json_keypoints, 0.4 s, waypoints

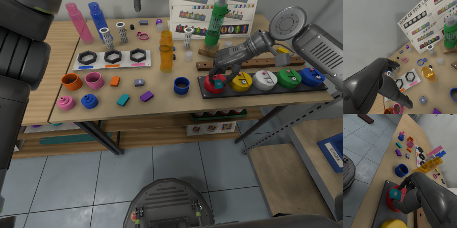R 499 -226 856, 0 0 -100, 23 97 0, 18, tips 16 24 124, 16 70 125, 7 44 63, -10 42 56, -22 42 51. L 604 26 1077, 0 0 -100, -100 0 0, 96, tips 15 12 123, 21 -106 124, 4 -106 125, -13 -107 122, -28 -104 102. Base. Camera 159 -10 1233, 50 -7 -86, -10 -99 2
{"right": {"points": [498.3, -226.3, 976.5, 494.2, -244.3, 856.4, 502.9, -207.2, 856.6], "thumb": [15.5, 24.1, 123.9], "index": [15.8, 70.0, 125.0], "middle": [6.6, 44.3, 63.1], "ring": [-9.6, 41.8, 56.1], "little": [-22.1, 42.2, 50.7]}, "left": {"points": [604.5, 26.0, 1197.1, 546.2, 26.2, 1077.3, 662.2, 26.2, 1077.0], "thumb": [15.0, 12.0, 123.1], "index": [21.1, -105.6, 124.2], "middle": [4.0, -106.2, 125.3], "ring": [-12.6, -106.9, 121.5], "little": [-28.2, -104.4, 102.2]}, "base": [0.0, 0.0, 0.000]}

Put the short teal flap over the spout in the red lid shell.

{"right": {"points": [498.3, -226.1, 980.6, 493.8, -245.7, 860.5, 503.2, -205.5, 860.7], "thumb": [15.6, 22.2, 123.9], "index": [16.8, 72.7, 124.9], "middle": [6.6, 44.4, 63.0], "ring": [-9.7, 41.3, 56.0], "little": [-21.8, 42.2, 50.6]}, "left": {"points": [604.3, 25.8, 1197.3, 546.1, 26.0, 1077.4, 662.1, 26.0, 1077.2]}, "base": [0.0, -0.2, 0.000]}
